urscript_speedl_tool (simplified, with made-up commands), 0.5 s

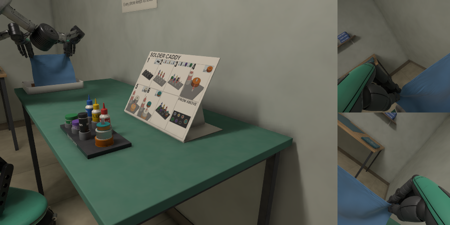R -655 120 1590, -28 91 29, -58 -41 71, 0, tips 14 46 124, 22 52 126, 2 48 126, -13 47 122, -28 49 109. L -821 117 1473, -3 91 41, 38 39 -84, 0, tips 15 -44 124, 23 -51 126, 6 -49 126, -13 -47 122, -27 -49 109. Base. Camera 334, 0 30 95, 100 0 0

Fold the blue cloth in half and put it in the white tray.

right: speedl(in_tool([-0.005, 0.028, 0.057, 0.03, -0.02, -0.01]), a=5)
right: rq_move(255)
right: set_thumb([0.000, 0.000, 0.000])
right: set_index([0.000, 0.000, 0.000])
right: set_middle([0.000, 0.000, 0.000])
right: set_ring([0.000, 0.000, 0.000])
right: set_little([0.000, 0.000, 0.000])
left: speedl(in_tool([-0.016, -0.028, 0.057, -0.01, -0.06, -0.05]), a=5)
left: rq_move(255)
left: set_thumb([0.000, 0.000, 0.000])
left: set_index([0.000, 0.000, 0.000])
left: set_middle([0.000, 0.000, 0.000])
left: set_ring([0.000, 0.000, 0.000])
left: set_little([0.000, 0.000, 0.000])
set_base([0.000, 0.000, 0.000])
